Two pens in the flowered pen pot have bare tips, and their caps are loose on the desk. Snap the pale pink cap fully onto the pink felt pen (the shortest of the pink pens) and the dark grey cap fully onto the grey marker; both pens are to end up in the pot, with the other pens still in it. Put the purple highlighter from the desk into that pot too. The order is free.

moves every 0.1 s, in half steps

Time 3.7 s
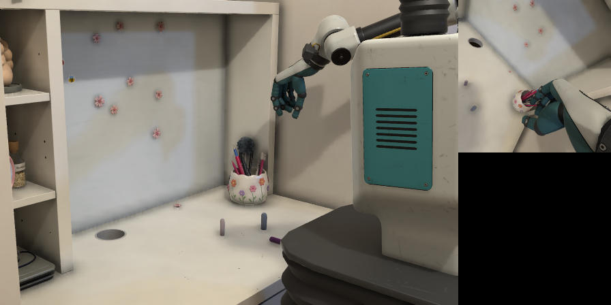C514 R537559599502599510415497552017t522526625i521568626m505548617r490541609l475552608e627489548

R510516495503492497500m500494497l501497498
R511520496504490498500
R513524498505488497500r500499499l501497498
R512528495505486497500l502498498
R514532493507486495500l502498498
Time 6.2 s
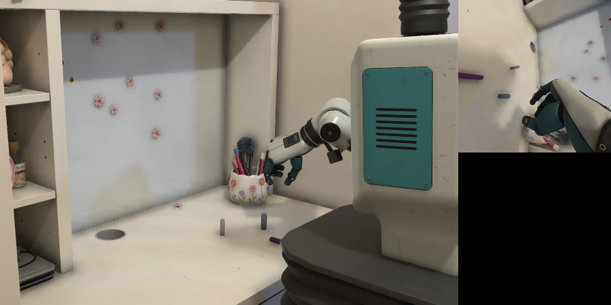C514 R530598582492584553401498488014t522526625i521568626m505543614r490538606l479542598e621589529

R481504473507494498500
R484502476507494498500
R486502480507494498500
R486500483506496500500
R487500484503496500500
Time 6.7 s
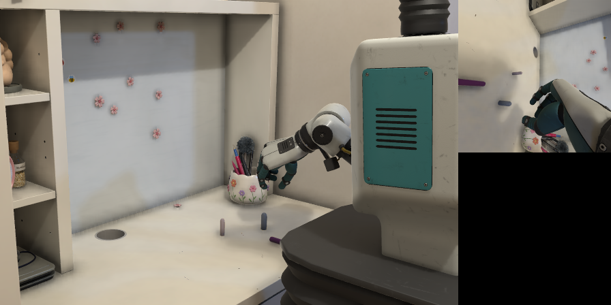C514 R526599577490582557401500484014t522526625i521568626m505543614r490538606l479542598e611598520

R492500485503496500500
R495498490
R498498493
hold
hold
hold
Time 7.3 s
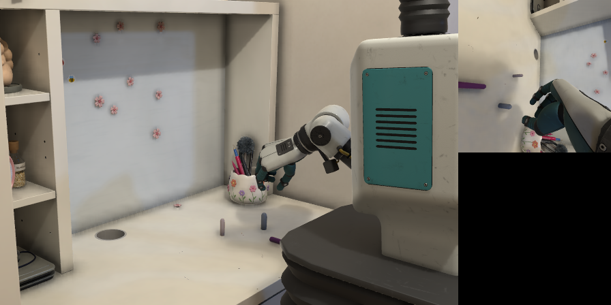C514 R525599576490581558402500482014t522526625i521568626m505543614r490538606l479542598e609600517

R497510492507500501500
R493526489516500503500
R492542485525500505500
R492550482530500505500
R493548484529500503500
